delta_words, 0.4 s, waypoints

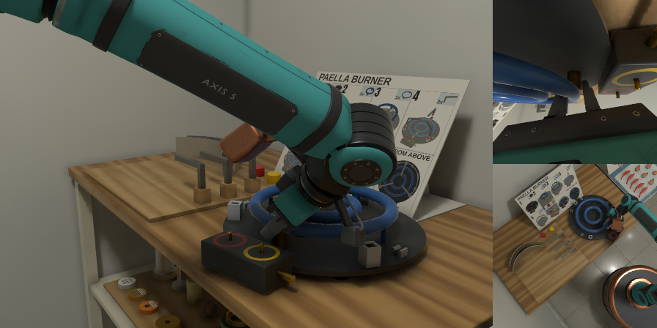R 47 278 685, -42 71 57, -65 20 -73, 27. Camera 327, 0 25 97, 100 0 0

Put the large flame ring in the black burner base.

R right 0 open 15
